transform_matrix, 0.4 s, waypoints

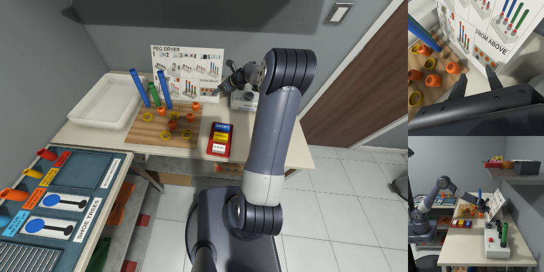R 676 79 129, 40 58 -71, 82 -57 0, 46. Base. Head 0 56. Camera 12 153 643, 56 0 -83, 0 -100 0
matrix: 0.406 0.823 0.399 0.676 0.583 -0.569 0.580 0.079 0.704 -0.003 -0.711 0.129; gripper: 0.046
base: 0.000 0.000 0.000
head: 0.000 0.978

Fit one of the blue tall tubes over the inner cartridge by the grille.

matrix: 0.120 0.986 0.119 0.671 0.699 -0.169 0.695 0.185 0.705 -0.001 -0.709 0.110
